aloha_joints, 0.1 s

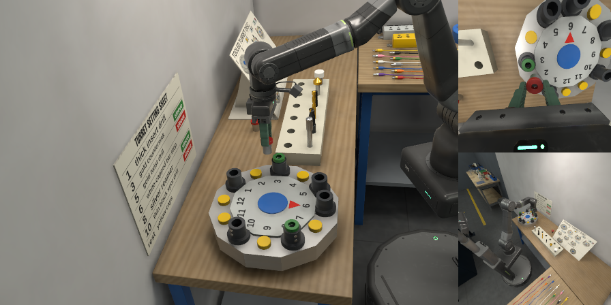R joints 0 35 67 6 75 21, 619 -37 200, 5 11 -99, 38 92 12, 33. Torso joints 454. Base. Camera 781 919 895, -5 -80 -60, -98 16 -13
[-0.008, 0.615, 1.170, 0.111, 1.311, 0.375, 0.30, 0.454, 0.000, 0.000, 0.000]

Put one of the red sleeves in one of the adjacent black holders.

[-0.065, 0.518, 1.283, 0.134, 1.279, 0.424, 0.16, 0.454, 0.000, 0.000, 0.000]
